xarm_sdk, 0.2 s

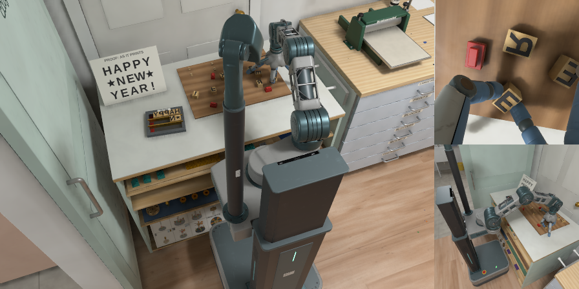R 576 -249 33, 0 0 -100, 84 -54 0, 20, tips 0 -19 157, 123 0 139, 0 20 157, -123 0 139. Base. Camera -624 350 1206, 60 -15 -78, -30 -95 -5
arm.set_servo_cartesian([576.0, -248.6, 33.0, -180.0, 0.1, 57.6])
arm.set_gripper_position(106)
arm.move_thumb(0.0, -19.1, 157.3)
arm.move_index(123.2, 0.0, 138.9)
arm.move_middle(0.0, 19.9, 157.3)
arm.move_ring(-123.5, 0.0, 138.7)
base.move(0.0, 0.0, 0.0)

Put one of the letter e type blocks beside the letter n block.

arm.set_servo_cartesian([576.0, -248.6, 32.9, -180.0, 0.1, 57.6])
arm.set_gripper_position(19)
arm.move_thumb(0.0, -5.1, 149.3)
arm.move_index(116.2, 0.0, 144.9)
arm.move_middle(0.0, -2.2, 145.3)
arm.move_ring(-116.5, 0.0, 144.6)
